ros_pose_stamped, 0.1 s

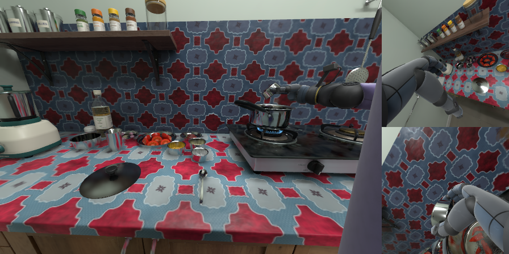R 396 -671 282, 93 38 -2, 38 -93 0, 58, tips 17 2 106, 26 75 106, 7 75 106. L 440 -68 652, 5 0 -100, -100 0 -5, 83, tips 17 11 104, 26 -92 107, 7 -92 107. Camera 225 -66 292, 70 -65 -30, -68 -73 0
right_pose: {position: {x: 0.3955, y: -0.6714, z: 0.2819}, orientation: {x: -0.701, y: -0.137, z: -0.687, w: 0.136}}
right_gripper: {position: 0.0578}
right_thumb: {thumb_x: 0.0171, thumb_y: 0.0020, thumb_z: 0.1056}
right_index: {index_x: 0.0263, index_y: 0.0754, index_z: 0.1064}
right_middle: {middle_x: 0.0072, middle_y: 0.0754, middle_z: 0.1064}
left_pose: {position: {x: 0.4403, y: -0.0677, z: 0.6522}, orientation: {x: -0.707, y: 0.707, z: -0.018, w: 0.020}}
left_gripper: {position: 0.0826}
left_thumb: {thumb_x: 0.0168, thumb_y: 0.0108, thumb_z: 0.1042}
left_index: {index_x: 0.0263, index_y: -0.0918, index_z: 0.1066}
left_middle: {middle_x: 0.0072, middle_y: -0.0918, middle_z: 0.1066}

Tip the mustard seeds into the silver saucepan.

right_pose: {position: {x: 0.3955, y: -0.6714, z: 0.2822}, orientation: {x: -0.702, y: -0.138, z: -0.686, w: 0.137}}
right_gripper: {position: 0.0425}
right_thumb: {thumb_x: 0.0167, thumb_y: 0.0202, thumb_z: 0.1055}
right_index: {index_x: 0.0263, index_y: 0.0627, index_z: 0.1044}
right_middle: {middle_x: 0.0072, middle_y: 0.0687, middle_z: 0.1054}
left_pose: {position: {x: 0.4403, y: -0.0680, z: 0.6522}, orientation: {x: -0.707, y: 0.707, z: -0.018, w: 0.020}}
